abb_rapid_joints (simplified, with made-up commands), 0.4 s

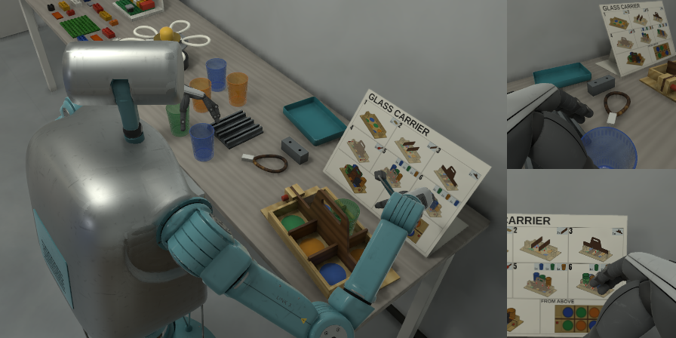R joints 40 42 -6 103 54 -73 50, 599 -304 201, 21 60 -77, 94 -34 0, 90, tips 15 -5 125, 21 100 125, 4 99 125. L joints 5 48 18 110 90 -77 5, 424 322 125, -16 -59 -79, -96 26 0, 96, tips 15 9 124, 21 -101 126, 4 -103 126. Torso joints 259. Base. Camera -177 -717 1086, 44 56 -70, 79 -61 1
T_ROB_R: MoveAbsJ [40.3,41.8,-5.9,102.5,53.7,-73.4,49.8], v10, fine, tool0;
T_ROB_R: g_MoveTo 89.6;
T_ROB_R: Set_thumb [15.2,-5.3,124.6];
T_ROB_R: Set_index [20.7,99.8,125.5];
T_ROB_R: Set_middle [3.8,98.9,125.1];
T_ROB_L: MoveAbsJ [5.4,48.4,17.8,109.8,90.1,-77.3,5.0], v10, fine, tool0;
T_ROB_L: g_MoveTo 96.0;
T_ROB_L: Set_thumb [14.6,9.2,123.8];
T_ROB_L: Set_index [21.2,-100.8,125.8];
T_ROB_L: Set_middle [4.3,-103.2,125.6];
Set_torso [258.8];
Set_base [0.0,0.0,0.0];

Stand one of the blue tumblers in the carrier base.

T_ROB_R: g_MoveTo 89.2;
T_ROB_R: Set_thumb [15.4,-5.5,124.6];
T_ROB_R: Set_index [20.6,99.7,125.5];
T_ROB_R: Set_middle [3.8,99.1,125.1];
T_ROB_L: MoveAbsJ [3.1,45.8,16.3,109.7,87.8,-74.9,2.6], v80, fine, tool0;
T_ROB_L: Set_thumb [14.6,9.3,124.4];
T_ROB_L: Set_index [21.2,-102.0,125.7];
T_ROB_L: Set_middle [4.4,-103.4,125.6];
Set_base [0.0,0.1,0.0];
